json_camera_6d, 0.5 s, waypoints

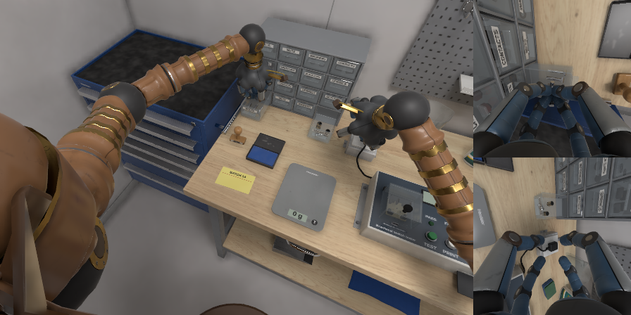R 383 -100 812, 13 -2 99, 92 -37 -13, 49, tips 0 -34 179, 35 0 179, 0 35 179, -35 0 179. L 77 -251 1031, 11 35 93, 35 86 -37, 4, tips 0 11 176, 12 -1 176, 2 -12 176, -11 1 176. Camera 1668, 0 -60 -80
{"right": {"position": [0.383, -0.100, 0.812], "rotation": [-0.369, -0.929, 0.033, 0.920, -0.370, -0.128], "gripper": 0.049, "thumb": [0.000, -0.034, 0.179], "index": [0.035, 0.000, 0.179], "middle": [0.000, 0.035, 0.179], "ring": [-0.035, 0.000, 0.179]}, "left": {"position": [0.077, -0.251, 1.031], "rotation": [0.928, -0.370, 0.028, 0.354, 0.859, -0.371], "gripper": 0.004, "thumb": [0.000, 0.011, 0.176], "index": [0.012, -0.001, 0.176], "middle": [0.002, -0.012, 0.176], "ring": [-0.011, 0.001, 0.176]}}

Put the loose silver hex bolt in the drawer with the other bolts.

{"right": {"position": [0.383, -0.099, 0.812], "rotation": [-0.370, -0.929, 0.032, 0.920, -0.371, -0.128], "gripper": 0.049, "thumb": [0.000, -0.035, 0.179], "index": [0.035, 0.000, 0.179], "middle": [0.000, 0.035, 0.179], "ring": [-0.035, 0.000, 0.179]}, "left": {"position": [0.078, -0.264, 1.054], "rotation": [0.932, -0.356, 0.068, 0.350, 0.835, -0.426], "gripper": 0.000, "thumb": [0.002, -0.002, 0.168], "index": [-0.012, 0.012, 0.158], "middle": [-0.008, 0.009, 0.162], "ring": [0.008, -0.011, 0.163]}}
